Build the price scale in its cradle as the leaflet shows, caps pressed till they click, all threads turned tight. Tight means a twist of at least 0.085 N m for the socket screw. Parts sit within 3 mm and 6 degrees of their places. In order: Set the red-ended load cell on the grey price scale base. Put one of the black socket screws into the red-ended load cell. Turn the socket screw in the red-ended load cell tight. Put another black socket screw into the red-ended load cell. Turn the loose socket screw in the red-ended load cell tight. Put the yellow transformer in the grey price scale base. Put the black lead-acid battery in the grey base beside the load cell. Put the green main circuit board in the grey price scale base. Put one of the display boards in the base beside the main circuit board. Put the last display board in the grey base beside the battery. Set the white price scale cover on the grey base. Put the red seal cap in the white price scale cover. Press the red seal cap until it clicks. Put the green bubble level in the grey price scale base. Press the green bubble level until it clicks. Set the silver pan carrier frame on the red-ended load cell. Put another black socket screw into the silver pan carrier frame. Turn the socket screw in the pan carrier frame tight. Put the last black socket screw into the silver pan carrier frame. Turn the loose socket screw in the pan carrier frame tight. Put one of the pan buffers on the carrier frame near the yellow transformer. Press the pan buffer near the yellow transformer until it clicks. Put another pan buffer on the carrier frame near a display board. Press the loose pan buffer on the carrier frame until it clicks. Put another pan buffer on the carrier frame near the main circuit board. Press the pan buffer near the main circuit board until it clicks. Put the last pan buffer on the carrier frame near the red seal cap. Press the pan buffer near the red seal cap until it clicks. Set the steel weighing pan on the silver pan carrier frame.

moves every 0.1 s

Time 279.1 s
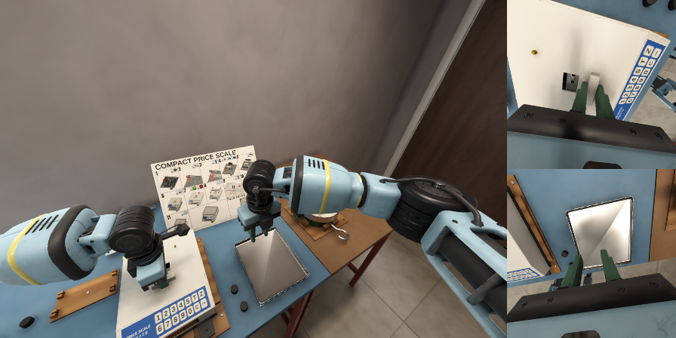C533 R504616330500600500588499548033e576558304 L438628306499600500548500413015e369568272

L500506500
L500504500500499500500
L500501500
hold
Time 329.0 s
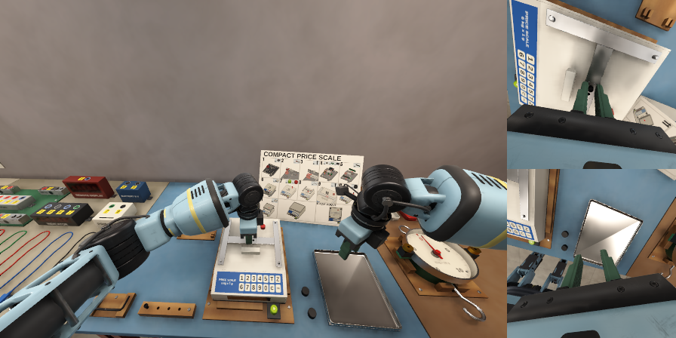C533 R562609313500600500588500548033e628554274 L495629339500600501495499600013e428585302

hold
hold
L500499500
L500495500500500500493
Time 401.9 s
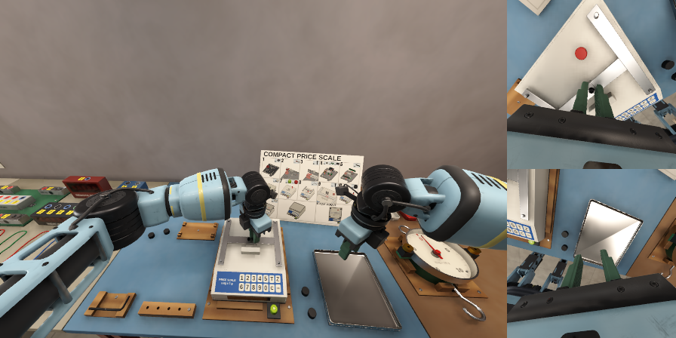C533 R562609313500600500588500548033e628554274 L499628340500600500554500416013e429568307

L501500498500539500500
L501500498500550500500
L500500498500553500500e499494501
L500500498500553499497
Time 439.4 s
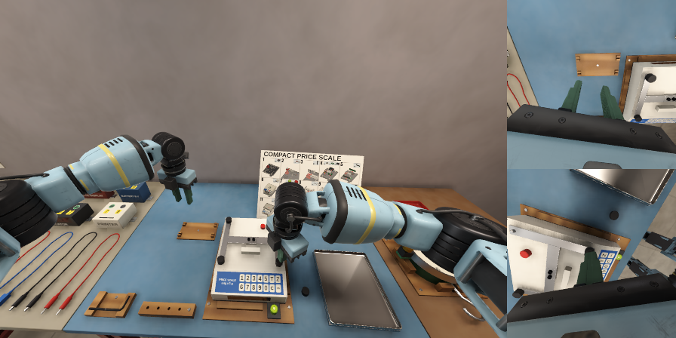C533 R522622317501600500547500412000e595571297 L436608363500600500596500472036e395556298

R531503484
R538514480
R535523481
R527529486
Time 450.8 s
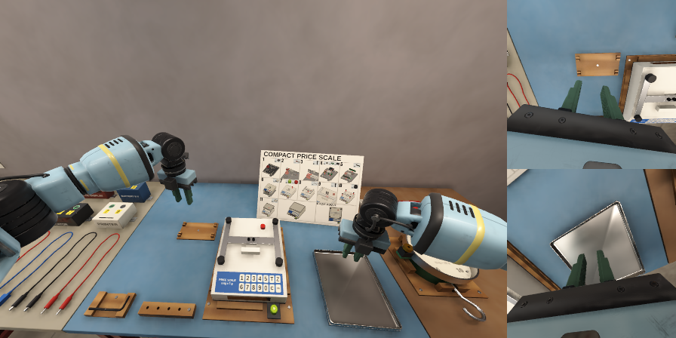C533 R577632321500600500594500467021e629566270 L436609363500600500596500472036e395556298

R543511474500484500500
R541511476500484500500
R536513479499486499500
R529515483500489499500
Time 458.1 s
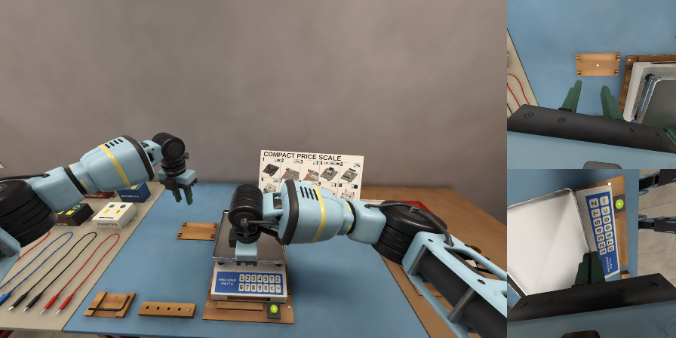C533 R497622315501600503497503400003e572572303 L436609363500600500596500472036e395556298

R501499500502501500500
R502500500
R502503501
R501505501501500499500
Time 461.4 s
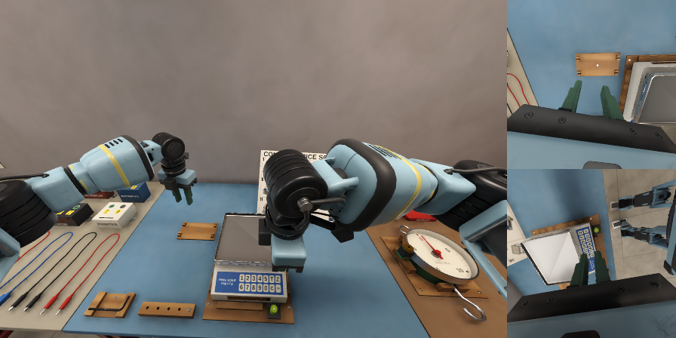C533 R514592297501600504496504400013e588548302 L436609363500600500596500472036e395556298

R502511497
R501509500
R500503500
hold
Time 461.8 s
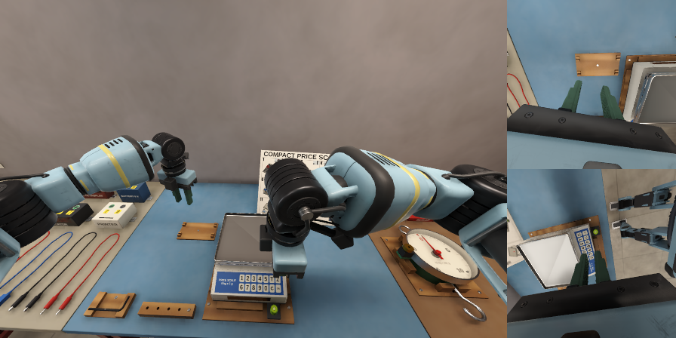C533 R514595297501600503496503400013e589550301 L436609363500600500596500472036e395556298

R500500500
hold
hold
hold
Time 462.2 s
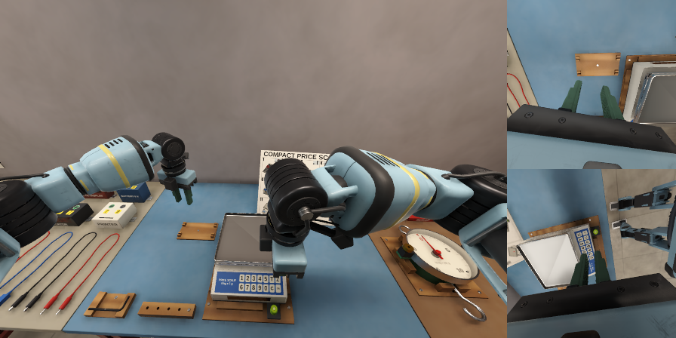C533 R514595297501600503496504400013e589550302 L436609363500600500596500472036e395556298

hold
hold
hold
hold
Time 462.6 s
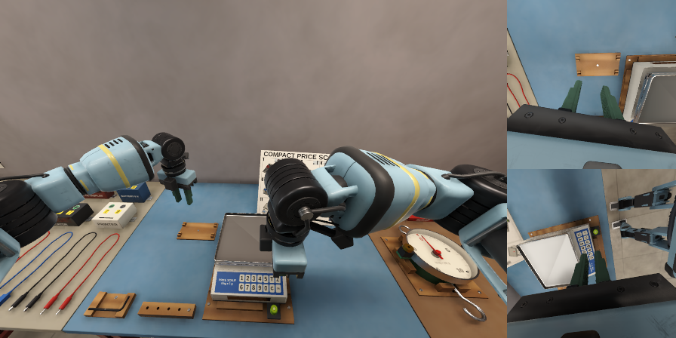C533 R514595297501600503496503400013e589550302 L436609363500600500596500472036e395556298

done
